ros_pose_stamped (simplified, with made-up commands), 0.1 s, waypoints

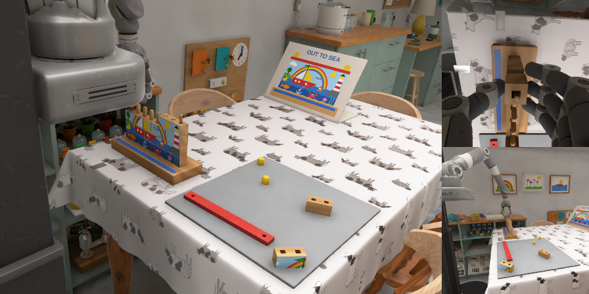R 454 384 183, 4 -1 -100, 100 -1 4, 26, tips 0 -26 176, 30 22 177, 0 24 179, -30 22 177. Base. Camera -275 -646 612, 68 59 -43, 68 -73 8
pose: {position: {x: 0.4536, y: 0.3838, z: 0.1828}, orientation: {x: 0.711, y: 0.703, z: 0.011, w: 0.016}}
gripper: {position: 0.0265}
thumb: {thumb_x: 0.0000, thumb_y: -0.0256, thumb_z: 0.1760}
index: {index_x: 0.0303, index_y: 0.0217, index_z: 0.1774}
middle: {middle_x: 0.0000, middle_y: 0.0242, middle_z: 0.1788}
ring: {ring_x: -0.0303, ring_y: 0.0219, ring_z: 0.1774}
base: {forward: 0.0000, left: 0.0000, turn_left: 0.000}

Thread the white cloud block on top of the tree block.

pose: {position: {x: 0.4535, y: 0.3842, z: 0.1657}, orientation: {x: 0.711, y: 0.702, z: 0.011, w: 0.015}}
gripper: {position: 0.0109}
thumb: {thumb_x: 0.0000, thumb_y: -0.0233, thumb_z: 0.1749}
index: {index_x: 0.0303, index_y: 0.0215, index_z: 0.1777}
middle: {middle_x: 0.0000, middle_y: 0.0190, middle_z: 0.1771}
ring: {ring_x: -0.0303, ring_y: 0.0220, ring_z: 0.1774}
base: {forward: 0.0003, left: 0.0001, turn_left: 0.001}
